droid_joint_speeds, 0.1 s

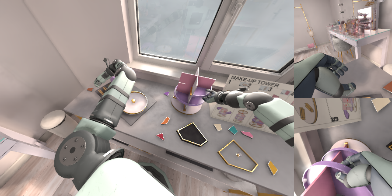R joints 103 26 75 82 39 3 106, 669 -21 190, 73 67 -12, -5 -12 -99, 1, tips 15 39 102, 19 54 104, 3 53 105, -10 53 102. L joints 99 16 -52 54 20 -80 144, 368 646 146, -23 62 -75, 97 20 -13, 30, tips 13 -18 104, 18 -61 106, 3 -61 105, -10 -61 102. Torso joints 674. Base. Head 34 50. Camera 119 44 623, 53 36 -77, 56 -83 0

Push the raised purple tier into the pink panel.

[0.00, 0.00, 0.00, 0.00, 0.00, 0.00, 0.00, 0.96, 0.000, 0.000, 0.000, 0.001, 0.016, 0.003, -0.001, 0.013, 0.003, 0.000, 0.000, 0.000, 0.00, 0.00, 0.00, 0.00, 0.00, 0.00, 0.00, 0.62, 0.000, 0.000, 0.000, 0.000, 0.000, 0.000, 0.000, 0.000, 0.000, 0.000, 0.000, 0.000, 0.000, 0.000, 0.000, 0.00, 0.00, 0.00]
